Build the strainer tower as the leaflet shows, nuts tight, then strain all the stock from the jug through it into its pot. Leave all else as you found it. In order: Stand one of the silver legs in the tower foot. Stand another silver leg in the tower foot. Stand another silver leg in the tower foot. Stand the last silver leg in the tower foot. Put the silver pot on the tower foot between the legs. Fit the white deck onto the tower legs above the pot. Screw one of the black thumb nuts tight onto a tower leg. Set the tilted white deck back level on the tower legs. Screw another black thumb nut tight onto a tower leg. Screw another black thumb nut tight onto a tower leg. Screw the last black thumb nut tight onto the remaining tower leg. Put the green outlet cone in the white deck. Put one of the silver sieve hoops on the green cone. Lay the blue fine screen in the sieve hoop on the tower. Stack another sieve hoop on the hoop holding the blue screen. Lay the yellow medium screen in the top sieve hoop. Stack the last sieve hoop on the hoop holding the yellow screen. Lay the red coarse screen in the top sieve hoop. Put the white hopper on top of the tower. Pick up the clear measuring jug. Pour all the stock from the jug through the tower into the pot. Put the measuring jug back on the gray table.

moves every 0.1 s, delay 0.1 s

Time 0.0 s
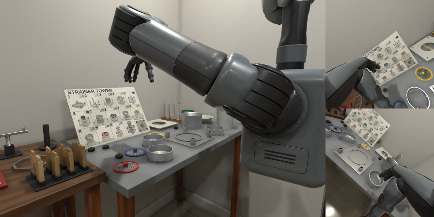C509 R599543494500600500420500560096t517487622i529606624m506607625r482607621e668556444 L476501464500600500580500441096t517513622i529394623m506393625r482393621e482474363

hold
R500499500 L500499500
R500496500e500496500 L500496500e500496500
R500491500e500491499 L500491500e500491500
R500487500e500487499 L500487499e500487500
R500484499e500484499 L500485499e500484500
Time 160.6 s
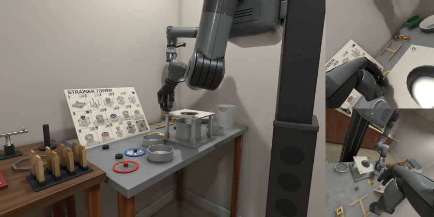C509 R516477575500600500485500401063t517507624i527586625m506586625r487540567e589427553 L504536492500600501553501415022t516473623i525435624m506433624r486457556e528495382

L502499498
Lt501491498i500505499
L499499499t501493499i500504500m500505499
L498499500
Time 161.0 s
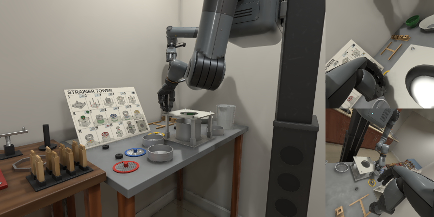C509 R516477575500600500485500401063t517507624i527586625m506586625r487540567e589427553 L504536492500600500553500415022t516473623i525435624m506433625r486457556e528495382

Li500504499
L499501500
L500502500
L500502500
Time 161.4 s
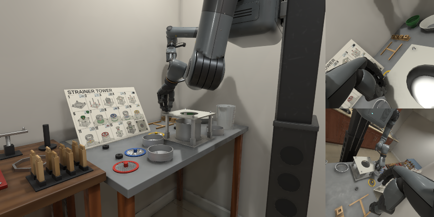C509 R516477575500600500485500401063t517507624i527586625m506586625r487540567e589427553 L504536492500600500553500415023t516474624i525436624m506434625r486457556e528495382

Lt501490498
L501502499t501489498i500504499m500505498
L500501500t501488497m500506498
L498500501t501488497i500505499
L499500501
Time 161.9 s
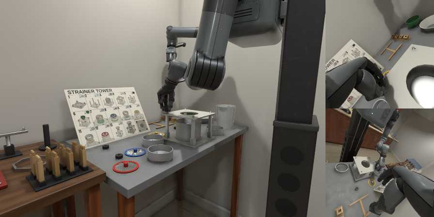C509 R516477575500600500485500401063t517507624i527586625m506586625r487540567e589427553 L504536492500600501553501415022t516473624i525436624m506434625r486457556e528495382

L500499502t501492498i500503499m500504498
L501499502
L501500501
L500501500i500504499
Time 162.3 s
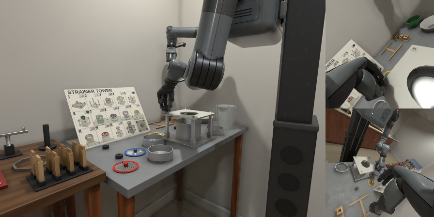C509 R516477575500600500485500401063t517507624i527586625m506586625r487540567e589427553 L504536493500600500553500415023t517473623i525435624m506433624r486457556e527496383

L500502499
L500502499
L500502499
Lt501491498m500505499
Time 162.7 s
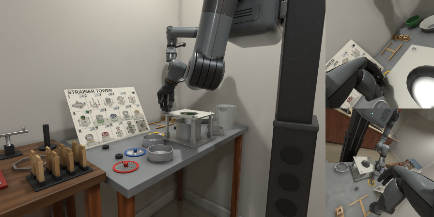C509 R516477575500600500485500401063t517507624i527586625m506586625r487540567e589427553 L504536493500600501553501415023t517473623i525435624m506433624r486457556e528495382

Lt501490498i500505499m500506499
L501500500t501488497i500506498m500506498
hold
L501500499
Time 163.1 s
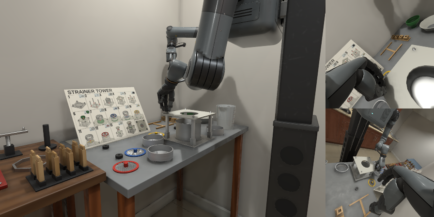C509 R516477575500600500485500401063t517507624i527586625m506586625r487540567e589427553 L504536493500600500553500415022t517473623i525436624m506434625r486457556e528496382

L502499499t501492499i500503500m500504499
L502500499i500503499
L500501500
L500502500t501492498i500504499
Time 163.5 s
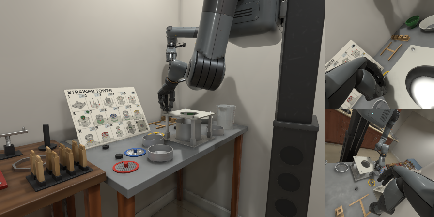C509 R516477575500600500485500401063t517507624i527586625m506586625r487540567e589427553 L505536492500600500553500415023t517473624i525435624m506433625r486457556e528496382

L500502500
L499502500t501491497m500505498
L499501500t501490497i500505498m500506498
L501499498t501488497i500506498
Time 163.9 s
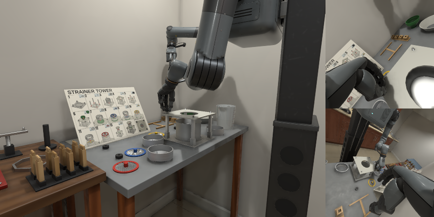C509 R516477575500600500485500401063t517507624i527586625m506586625r487540567e589427553 L504536492500600501553500415022t517473623i525435624m506434624r486457556e528496382

L501500498
L500499499t501492499i500503500m500504499
L499498498
L499500499i500504499
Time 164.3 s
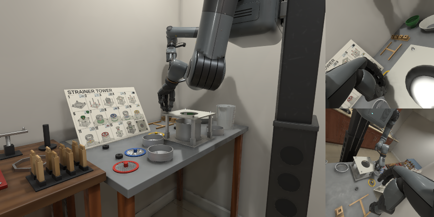C509 R516477575500600500485500401063t517507624i527586625m506586625r487540567e589427553 L504536492500600500553500415023t517473623i525435624m506433625r486457556e528496382

hold
L500501500
L500502500
hold
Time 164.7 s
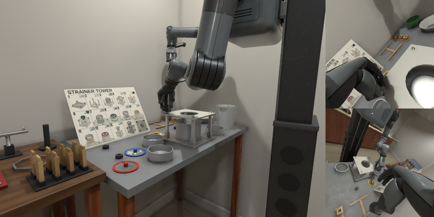C509 R516477575500600500485500401063t517507624i527586625m506586625r487540567e589427553 L504536492500600500553500415023t517473624i525436624m506433625r486457556e528495382

L501502500
Lt501490498i500504499m500505498
L499501499t501488497i500505499m500506498
L498500499
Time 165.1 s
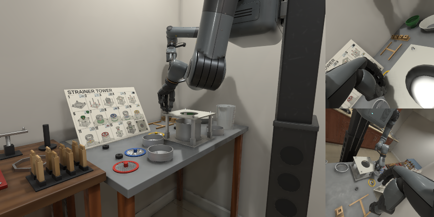C509 R516477575500600500485500401063t517507624i527586625m506586625r487540567e589427553 L504536492500600501553501415022t517473624i525436624m506434624r486457556e528495382

L499500499
L499499499
L498499500t501493499i500504499m500504499
L499500501
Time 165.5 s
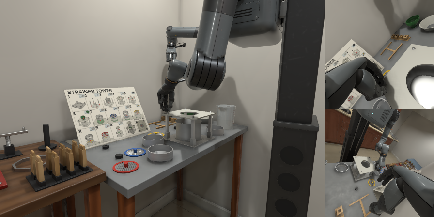C509 R516477575500600500485500401063t517507624i527586625m506586625r487540567e589427553 L504536491500600500553500415022t517473623i525435624m506433625r486457556e528495381

L500501501
L501502500t501492498
hold
Lt501490498m500505499
Lt501489497i500505498m500506498
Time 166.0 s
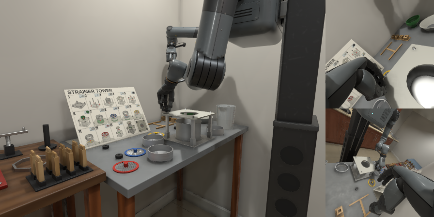C509 R516477575500600500485500401063t517507624i527586625m506586625r487540567e589427553 L504536492500600501553501415023t517473624i525435624m506433625r486457556e528495382

L499500500t501488497
hold
L499500501t501490498i500504499m500505498
L499499502t501492498m500504498
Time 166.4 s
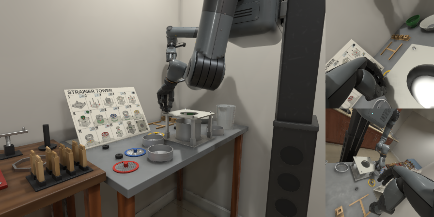C509 R516477575500600500485500401063t517507624i527586625m506586625r487540567e589427553 L503536492500600500553500415022t517473623i525436624m506434625r486457556e528495382

hold
L500501501
hold
L500501500
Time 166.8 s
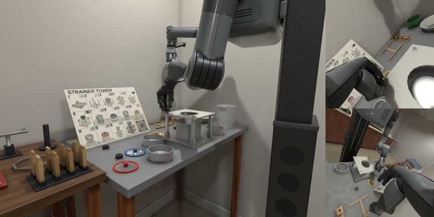C509 R516477575500600500485500401063t517507624i527586625m506586625r487540567e589427553 L503536492500600500553500415023t517473623i525435624m506433624r486457556e527495382

L500502499
hold
L501502499
L501503500t501490498m500505499
L500503500t501489498i500505499m500506499
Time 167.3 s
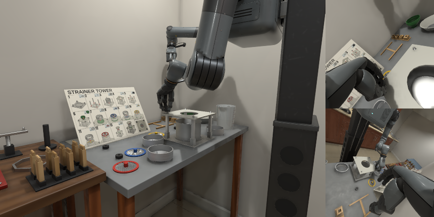C509 R516477575500600500485500401063t517507624i527586625m506586625r487540567e589427553 L503536492500600501553501415022t517473623i525435624m506433624r486457556e528495382

Lt501488497i500506499
hold
L500502499m500507498
hold
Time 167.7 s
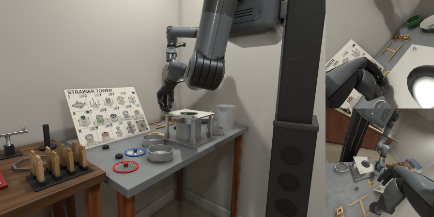C509 R516477575500600500485500401063t517507624i527586625m506586625r487540567e589427553 L503536492500600501553501415022t516472623i525435624m506433625r486457556e528495382

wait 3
L500501499
L500500499
L500500500
L501499502t502491498i500505499m500506498
L502499502t501493499i500504499m500505498
